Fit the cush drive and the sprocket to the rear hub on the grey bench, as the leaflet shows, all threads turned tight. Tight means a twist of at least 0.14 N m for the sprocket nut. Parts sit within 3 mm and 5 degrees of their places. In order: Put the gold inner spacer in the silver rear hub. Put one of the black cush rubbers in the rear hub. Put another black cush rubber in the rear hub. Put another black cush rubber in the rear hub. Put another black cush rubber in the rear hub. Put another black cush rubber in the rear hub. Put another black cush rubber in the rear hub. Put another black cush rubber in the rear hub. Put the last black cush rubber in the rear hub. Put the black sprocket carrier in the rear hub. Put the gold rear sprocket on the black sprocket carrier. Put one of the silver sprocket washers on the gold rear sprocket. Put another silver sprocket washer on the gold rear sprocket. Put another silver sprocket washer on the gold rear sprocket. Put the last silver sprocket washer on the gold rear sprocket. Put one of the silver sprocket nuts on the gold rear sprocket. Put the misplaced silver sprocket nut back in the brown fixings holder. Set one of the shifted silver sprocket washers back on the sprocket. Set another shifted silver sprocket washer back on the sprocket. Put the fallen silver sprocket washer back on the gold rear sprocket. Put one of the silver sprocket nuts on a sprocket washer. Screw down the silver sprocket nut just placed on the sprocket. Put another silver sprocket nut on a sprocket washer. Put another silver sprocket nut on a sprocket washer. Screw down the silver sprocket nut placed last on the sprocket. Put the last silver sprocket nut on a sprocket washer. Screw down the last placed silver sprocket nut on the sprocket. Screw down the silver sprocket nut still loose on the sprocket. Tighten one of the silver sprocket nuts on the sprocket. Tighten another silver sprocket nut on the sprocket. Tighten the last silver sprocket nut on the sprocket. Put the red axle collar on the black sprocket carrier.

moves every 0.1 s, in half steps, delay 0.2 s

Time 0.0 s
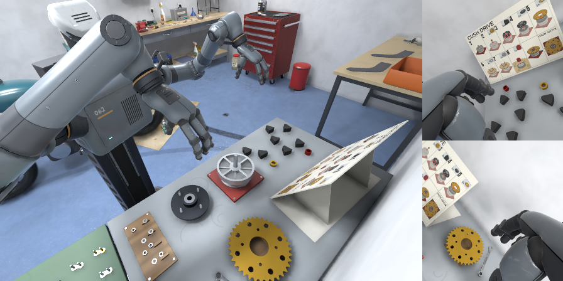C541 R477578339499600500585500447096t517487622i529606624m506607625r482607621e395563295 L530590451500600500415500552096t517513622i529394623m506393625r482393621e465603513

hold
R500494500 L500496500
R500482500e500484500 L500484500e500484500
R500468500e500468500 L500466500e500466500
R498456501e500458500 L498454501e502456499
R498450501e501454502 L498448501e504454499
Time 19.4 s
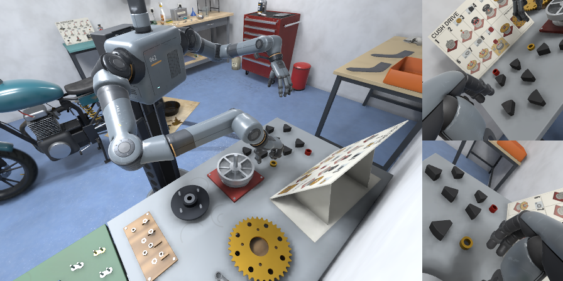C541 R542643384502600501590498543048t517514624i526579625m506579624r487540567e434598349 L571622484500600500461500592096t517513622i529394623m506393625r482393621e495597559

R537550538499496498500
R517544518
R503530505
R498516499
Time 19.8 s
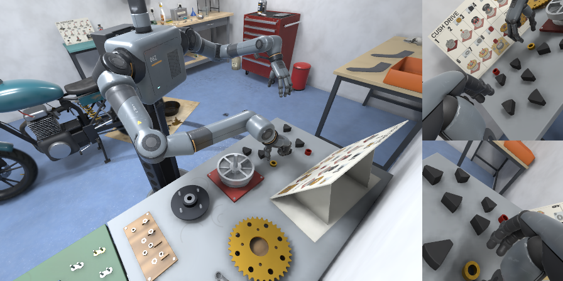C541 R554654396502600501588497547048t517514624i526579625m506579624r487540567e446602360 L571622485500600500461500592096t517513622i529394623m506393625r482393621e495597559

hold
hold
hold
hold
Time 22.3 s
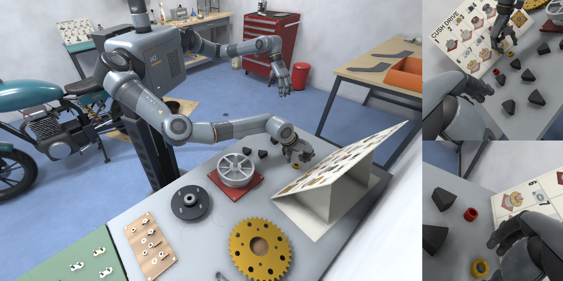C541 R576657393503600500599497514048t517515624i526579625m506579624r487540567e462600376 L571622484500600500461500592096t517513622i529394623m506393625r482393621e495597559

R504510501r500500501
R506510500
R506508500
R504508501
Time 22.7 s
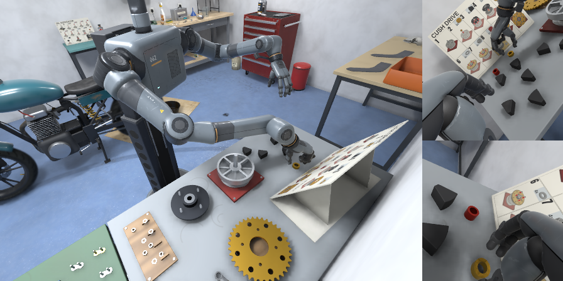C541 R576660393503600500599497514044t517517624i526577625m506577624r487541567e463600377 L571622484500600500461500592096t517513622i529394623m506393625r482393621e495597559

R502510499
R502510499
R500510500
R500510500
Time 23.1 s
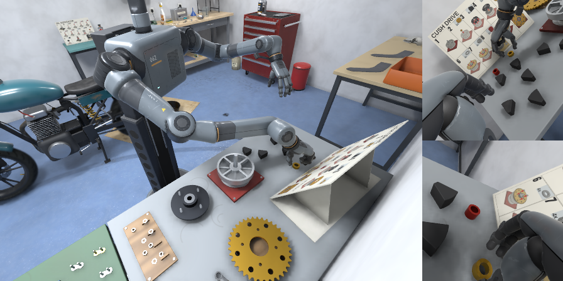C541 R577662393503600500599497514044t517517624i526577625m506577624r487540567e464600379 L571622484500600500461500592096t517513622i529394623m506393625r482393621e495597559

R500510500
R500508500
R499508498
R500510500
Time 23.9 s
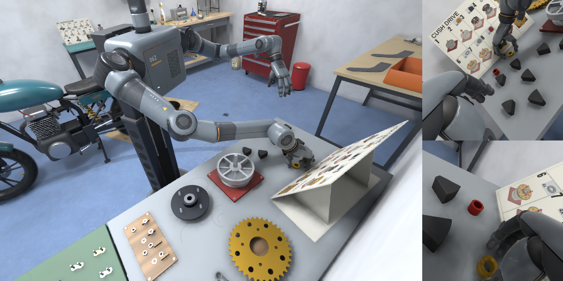C541 R578665393503600500599497514044t517516624i526577625m506577624r487540567e465600381 L571622484500600500461500592096t517513622i529394623m506393625r482393621e495597559

hold
hold
hold
Rt500503500i500497500m500498500
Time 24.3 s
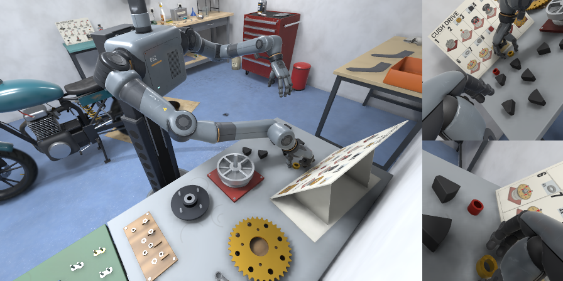C541 R578665393503600500599497514044t517517624i526577625m506577624r487540567e465600381 L571622484500600500461500592096t517513622i529394623m506393625r482393621e495597559

Rt500505500i500495500m500495500
hold
Rt500505500i500495500m500495500
Rt500505500i500495500m500496500
Rt500505500i500495500m500496500
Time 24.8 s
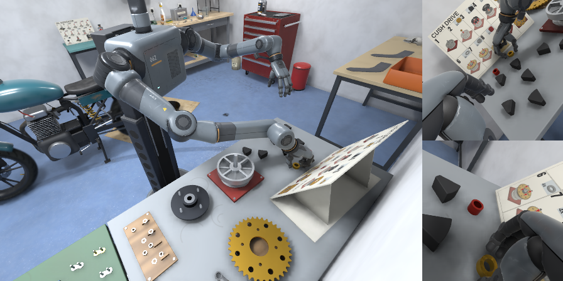C541 R578665393503600500599497514037t517520624i526573625m506573624r487540567e465600381 L571622484500600500461500592096t517513622i529394623m506393625r482393621e495597559

Rt500505500i500495500m500496500
Rt500505500i500495500m500496500
Rt500505499i500495500m500496500
Rt500500499i500500499m500496500
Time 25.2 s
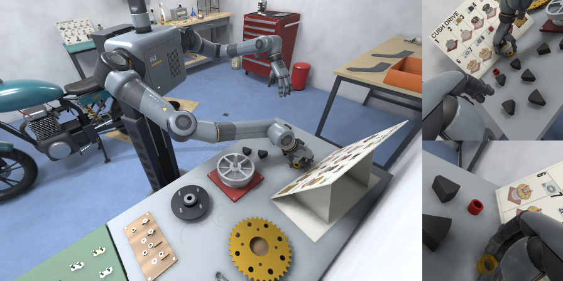C541 R578665393503600500599497514027t517525624i525568625m506568624r487540567e465600381 L571622484500600500461500592096t517513622i529394623m506393625r482393621e495597559

Ri500500499m500496500
Rm500495500
Rt500504500i500498500m500500499r500500499
Rt500510498i500496499m500498498r500500498
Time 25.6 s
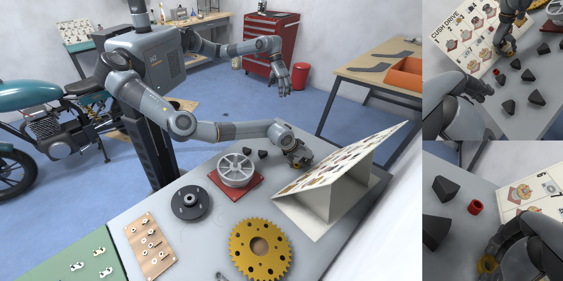C541 R578665393503600500599497514024t517525624i525567624m506564624r487540567e465600381 L571622484500600500461500592096t517513622i529394623m506393625r482393621e495597559

Rt501513497i500494499m500498498r500500497
Rm500496499r500500497
Rr500500497
Rt501510498i499493499r500500497
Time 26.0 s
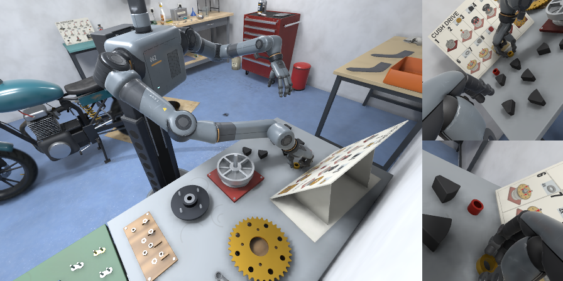C541 R578665393503600500599497514021t517527623i525566624m506563624r487540565e465600381 L571622484500600500461500592096t517513622i529394623m506393625r482393621e495597559

Ri499493498m500495498r500500497
Rr500500497
Rt501511497r500500497
R498496501t502512497
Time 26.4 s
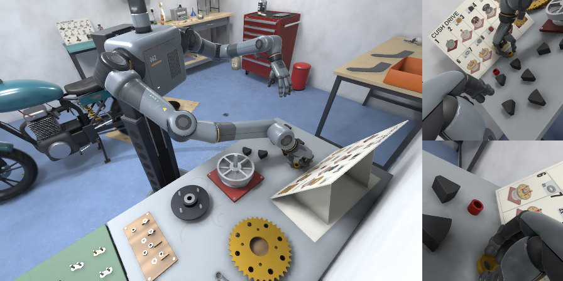C541 R578665393503600500599497514021t517528623i525566625m506563624r487540562e465600381 L571622484500600500461500592096t517513622i529394623m506393625r482393621e495597559

R494476500500498500500t502513497r500501498
R485456498500496500500r500501498
R456444491500488500500i499493499
R428442486501478502500t501514496i499492498m500495498r500501499
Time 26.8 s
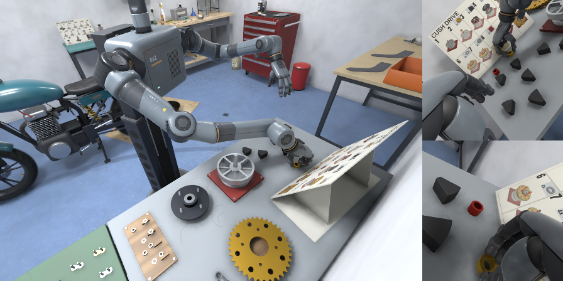C541 R577663393503600500599497515021t517527623i525566624m506563624r487540559e464600379 L571622484500600500461500592096t517513622i529394623m506393625r482393621e495597559

R412446482501474502500i499491498
R406448479501472502500r500501499
R404450482501470502500t502514496r500501499
R405450484501470502500
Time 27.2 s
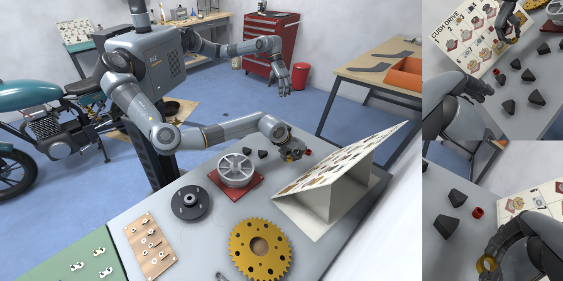C541 R561650390503600500595497530020t516528623i525566625m506563624r487542557e447602360 L571622484500600500461500592096t517513622i529394623m506393625r482393621e495597559

R404450482501470502500e428472440
R404450480501470502500
R404452480502470501500
R404454482503470503500
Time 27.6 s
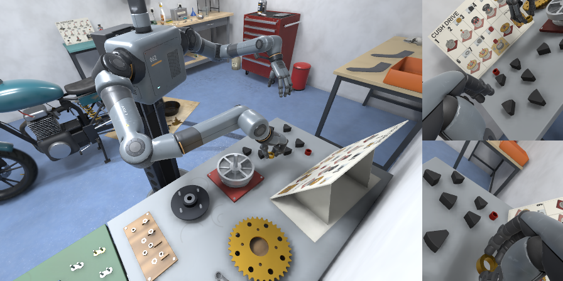C541 R541638385503600500586497550020t517528623i525566625m506563624r486543556e431597347 L571622484500600500461500592096t517513622i529394623m506393625r482393621e495597559

R404460482501472504500
R409468483501472502500
R428480486501478502500
R447488489501484502500
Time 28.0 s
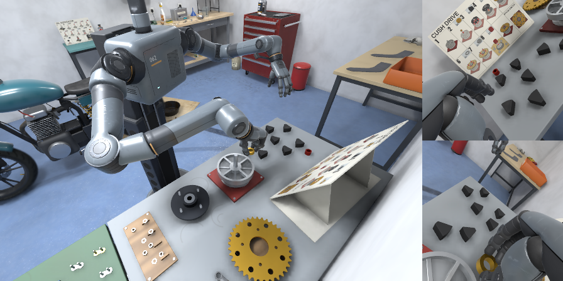C541 R520629381503600501574497567020t517528623i525566625m506563624r486543556e415590340 L571622484500600500461500592096t517513622i529394623m506393625r482393621e495597559

R474496495
hold
R500500500
hold
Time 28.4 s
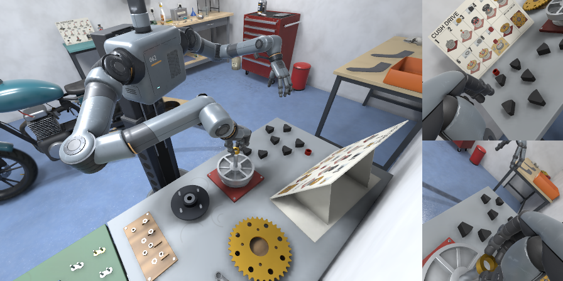C541 R510627380503600502567497574020t517528623i525566625m506563624r486543556e409588339 L571622484500600500461500592096t517513622i529394623m506393625r482393621e495597559

R500502500501500502500
R501510498505500503500
R503518497507500502500
R503520497
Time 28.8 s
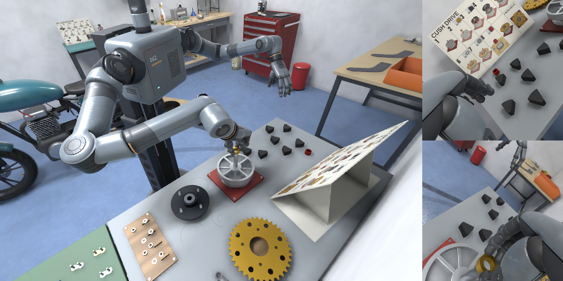C541 R510627380502600502567498574020t517528623i525566625m506563624r486543556e409588339 L571622484500600500461500592096t517513622i529394623m506393625r482393621e495597559

R500518500
R500520500
R500526500
R500532500
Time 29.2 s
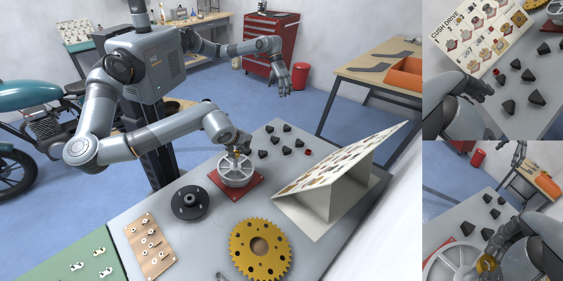C541 R511631379500600505567496574020t517528623i525566625m506563624r486543556e409590340 L571622484500600500461500592096t517513622i529394623m506393625r482393621e495597559

R500536500
R500536500
R500536500
R498534501
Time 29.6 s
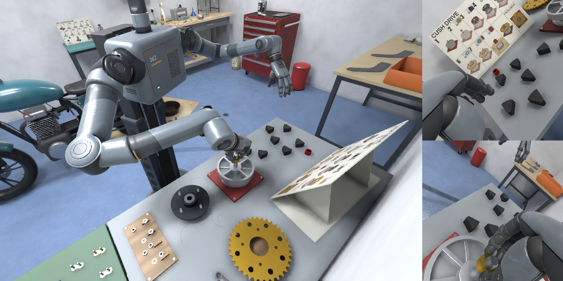C541 R511638379500600505567496574020t517528623i525566625m506563624r486543556e409592341 L571622484500600500461500592096t517513622i529394623m506393625r482393621e495597559

R498532501
R500520500
hold
hold
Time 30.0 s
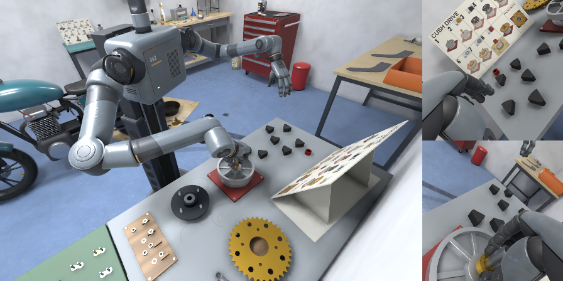C541 R511646379501600505567496574020t517528623i525566625m506563624r486543556e409595342 L571622484500600500461500592096t517513622i529394623m506393625r482393621e495597559

hold
Ri499490497m500495499
Rt502510498i499492498m500497499
Rt501503499i500497499m500499499
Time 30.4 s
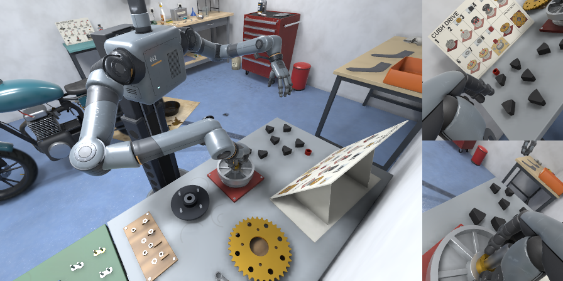C541 R511647379501600505567496574020t517528623i525566625m506563624r486543556e409595343 L571622484500600500461500592096t517513622i529394623m506393625r482393621e495597559

Rt500499500i500501500m500500499
Rt500499500i500502500m500501500
Rt500499500i500502500m500502500
Rt500498500i500503500m500503500
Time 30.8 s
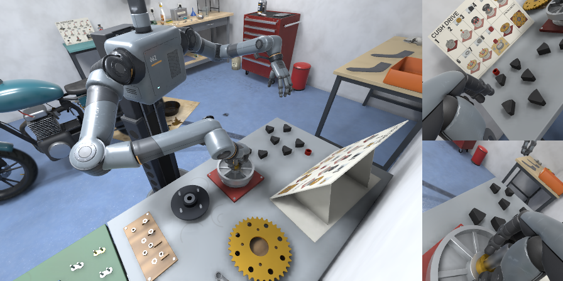C541 R511646379501600505567496574023t517526623i525567625m506564624r486543556e409595342 L571622484500600500461500592096t517513622i529394623m506393625r482393621e495597559

Rt500496500i500504500m500505500
Rm500504500
Rt500498500m500504501r500498504
Rm500503501r500499505
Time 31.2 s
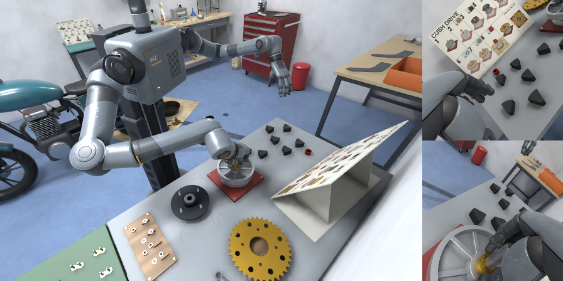C541 R511646379501600505567496574028t517524623i526570625m506567624r486543556e409595342 L571622484500600500461500592096t517513622i529394623m506393625r482393621e495597559

Rr500500507
Rr500499506
Rr500499505
hold
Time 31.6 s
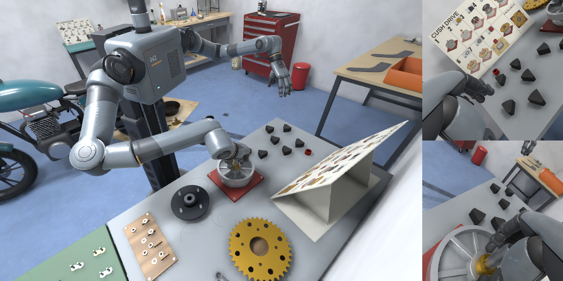C541 R511646379501600505567496574033t517522623i526572625m506571625r487542561e409595342 L571622484500600500461500592096t517513622i529394623m506393625r482393621e495597559

Rr500500502
R500496500
R500478500
R500456500
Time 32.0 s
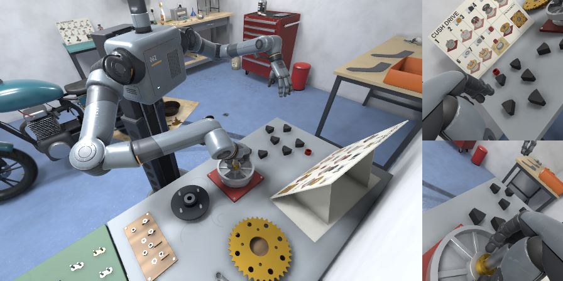C541 R511646379501600505567496574033t517522623i526572625m506571625r487541566e409595342 L571622484500600500461500592096t517513622i529394623m506393625r482393621e495597559

R500438500
R498430501
R500436500
R500450500
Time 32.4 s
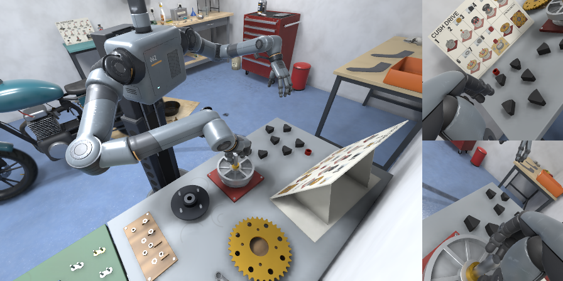C541 R511636379501600505567496574033t517522623i526572625m506571625r487541567e409592341 L571622484500600500461500592096t517513622i529394623m506393625r482393621e495597559

R499474498
hold
hold
hold
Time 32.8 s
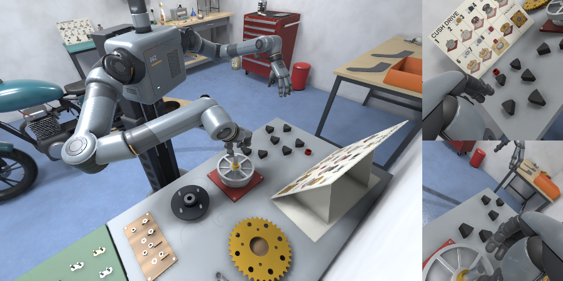C541 R511627379501600505567496574033t517522623i526572625m506571625r487541567e410588339 L571622484500600500461500592096t517513622i529394623m506393625r482393621e495597559

hold
Rt500496501i500505501m500497498
Rt500486502i502515502m500483487
Rt500474501i503526501m500476470
Rt500470498i503527498m500477457
Rt500477497i502519497
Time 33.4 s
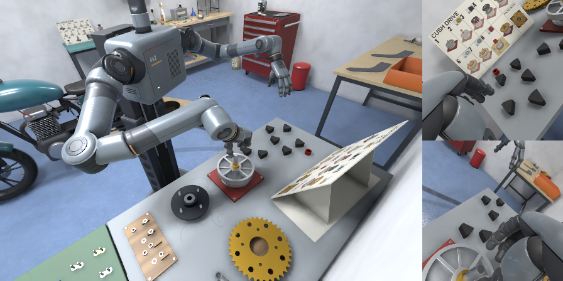C541 R511627379501600505567496574045t517510625i527587627m506555612r487541567e410588339 L571622484500600500461500592096t517513622i529394623m506393625r482393621e495597559

Rt500488497
Rm500499494
Rm500500495
hold
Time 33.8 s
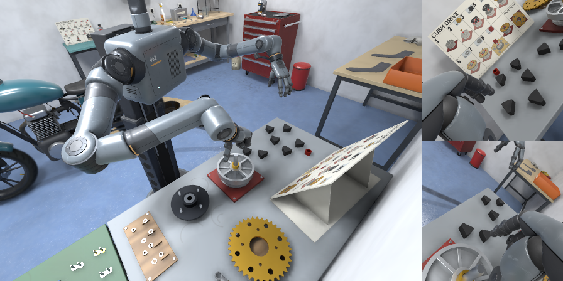C541 R511627379501600505567496574070t517488622i529605624m506543579r487541567e410588339 L571622484500600500461500592096t517513622i529394623m506393625r482393621e495597559

hold
R502480506502502499500t500503501i499493501
R506466513500504500500t501508502i499487502
R516488535498510501500t500512502i498485501
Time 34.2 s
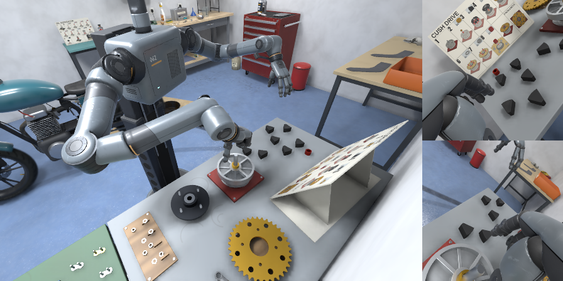C541 R511626380501600505568495574070t516488622i529604624m506543575r487541567e410588339 L571622484500600500461500592096t517513622i529394623m506393625r482393621e495597559

R526522559500516500500t500510501i499488500
R531544570499520498500t500512500i499490500
R532554572498520499500t500510500i499489500
R531558570498520499500t500510500i499490500
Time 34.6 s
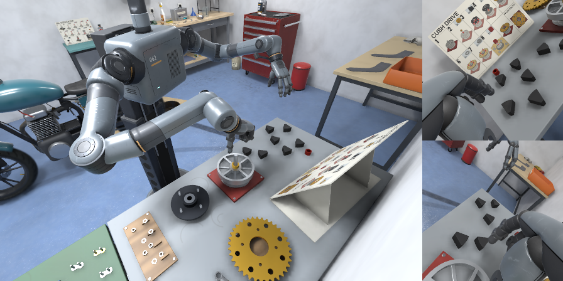C541 R515627389501600505574496567050t517499624i527588625m506543575r487541567e413590340 L571622484500600500461500592096t517513622i529394623m506393625r482393621e495597559

R531560570499520498500t500511500i500496500
R531562570499520498500t500499500i500499500
R529564569498520499500t500503499i500494499m500500499r500500499
R523566556498516499500t500498500i500498500m500501500r500499500
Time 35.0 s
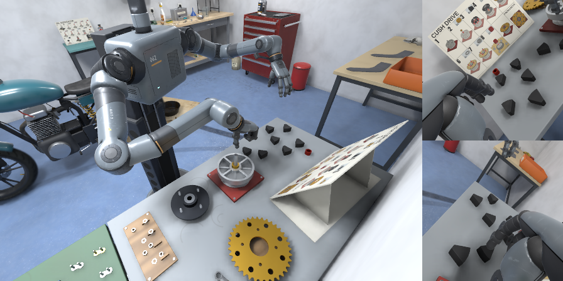C541 R523641406502600503584497554033t517512624i526579625m506543575r487541567e423603349 L571622484500600500461500592096t517513622i529394623m506393625r482393621e495597559

R518568543499512498500t500503500
R510558522499508498500t500504500m500500501r500500501
R504542507t500506499i500495499m500500499r500500499
R498522501t500501500i500501500m500500501r500501500
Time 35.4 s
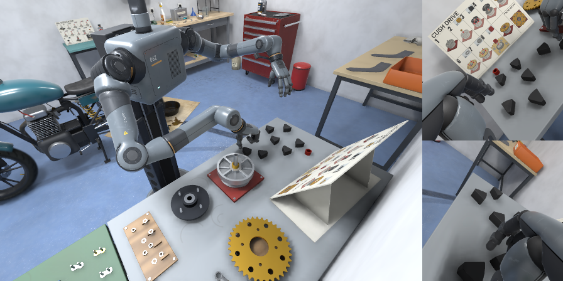C541 R527654415502600502589497546033t517511624i526577625m506544574r487540567e427611357 L571622484500600500461500592096t517513622i529394623m506393625r482393621e495597559

Rt500501500i500501500
R500500500m500500501r500500501
Rt500501500
R500502500t500503500i500497500
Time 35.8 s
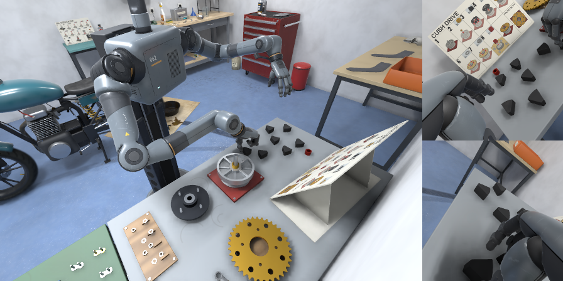C541 R527658415503600502589496546029t517515624i526577625m506544575r487541567e426613359 L571622484500600500461500592096t517513622i529394623m506393625r482393621e495597559

R501512498m500500499
R501522498t500508499i499492499m500500498r500500498
R502524499t500502500i500498500m500500499r500500499
R500522500i500501500m500500501
R500514500m500500501r500500501
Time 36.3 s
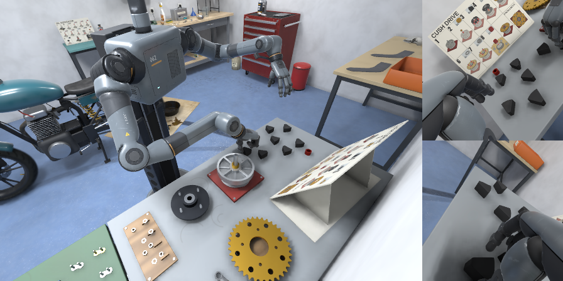C541 R527660415503600502589496546024t517518624i526573625m506544574r487540567e426614359 L571622484500600500461500592096t517513622i529394623m506393625r482393621e495597559

hold
hold
hold
Rt500506500i500495500
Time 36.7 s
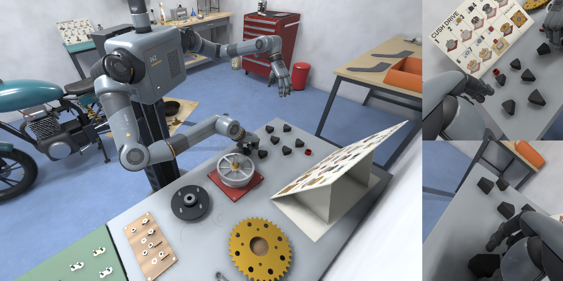C541 R527663415503600502589496546024t517519624i526574625m506544575r487540567e426615360 L571622484500600500461500592096t517513622i529394623m506393625r482393621e495597559

hold
hold
R498500501t500505500i500495500
Rt500504500i500495500
Rt500504500
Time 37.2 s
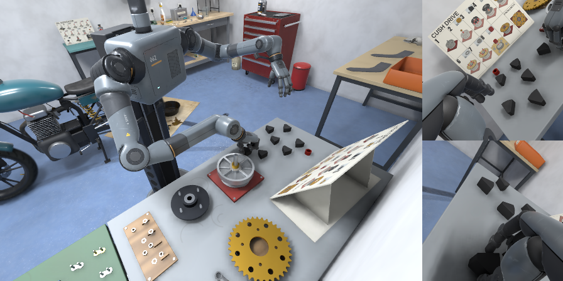C541 R527663415503600502589496546016t517524624i526569625m506544575r487540567e426615360 L571622484500600500461500592096t517513622i529394623m506393625r482393621e495597559

Rt500502499i500497499
Rt501505498i500495498m500500497r500500497
hold
Rt501507499i500494499m500500497r500500497
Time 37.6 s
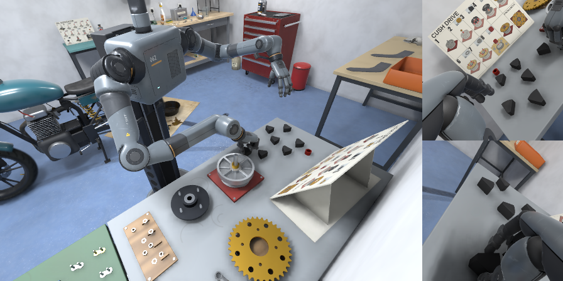C541 R527663415503600502589496546014t517525624i525567625m506544575r487540567e426615360 L571622484500600500461500592096t517513622i529394623m506393625r482393621e495597559

Rm500500497r500500497
Rm500500497r500500497
Ri500493499m500500497
R500486500t501507499m500500497r500500497
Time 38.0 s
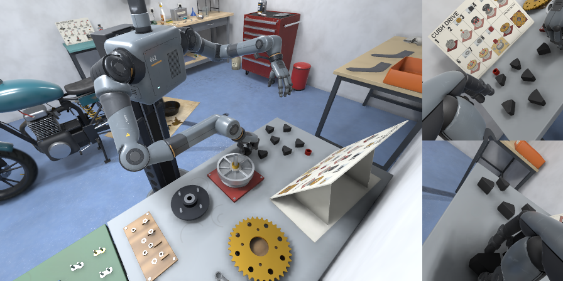C541 R527663415503600502589496546013t517526623i525567625m506544571r487540563e426615360 L571622484500600500461500592096t517513622i529394623m506393625r482393621e495597559

R500464500m500500497r500501498
R499438496500502500500
R497416488500504500500
R492408471500508500500m500500498r500501499
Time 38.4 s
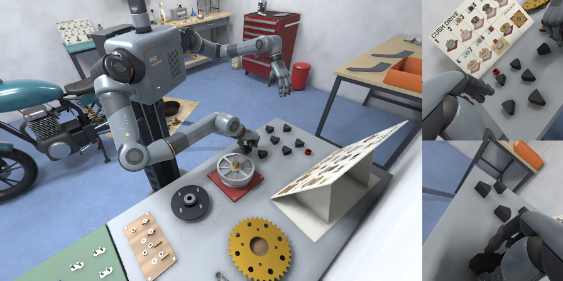C541 R527658415503600502589496546013t516526624i525567625m506544567r487541559e426614359 L571622484500600500461500592096t517513622i529394623m506393625r482393621e495597559

R485414450501514502500
R480422433500520500500
R478430425502522499500
R477438419502522499500
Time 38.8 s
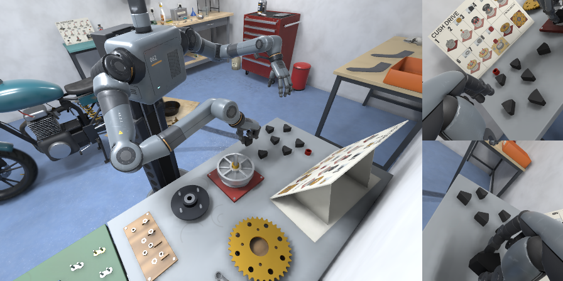C541 R525639407503600502592496538013t516526624i525567625m506544565r487542559e425608354 L571622484500600500461500592096t517513622i529394623m506393625r482393621e495597559

R475444414500522500500
R474450410498522501500
R473460406500522500500
R476486409500520500500
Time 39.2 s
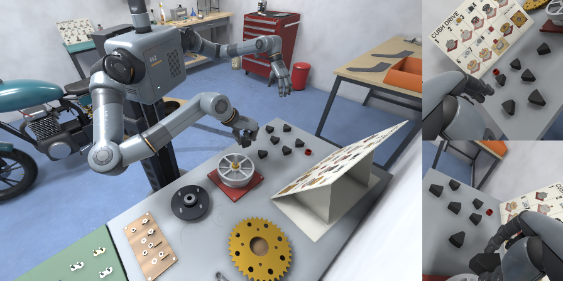C541 R520626389504600502598495522013t516526624i525567625m506544565r487542558e416602347 L571622484500600500461500592096t517513622i529394623m506393625r482393621e495597559

R478518417500518500500
R484554440500514500500
R492580471
R498584494
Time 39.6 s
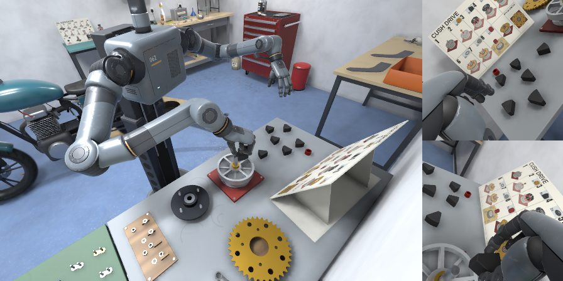C541 R514628369505600502600495506013t516526624i525567625m506544565r487542558e402598344 L571622484500600500461500592096t517513622i529394623m506393625r482393621e495597559

R501570502498500501500
R499544502
R498518501
hold
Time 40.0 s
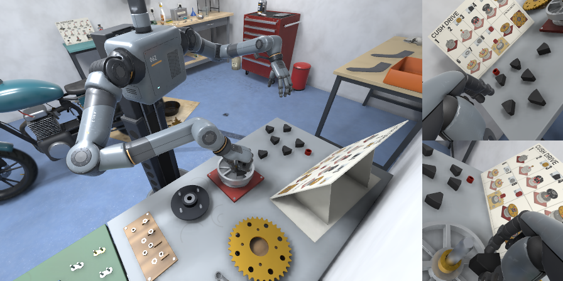C541 R514642368504600501600496506013t516526624i525567625m506544565r487542558e400602347 L571622484500600500461500592096t517513622i529394623m506393625r482393621e495597559

hold
hold
R502504499
R502510499501500498500
R500512500
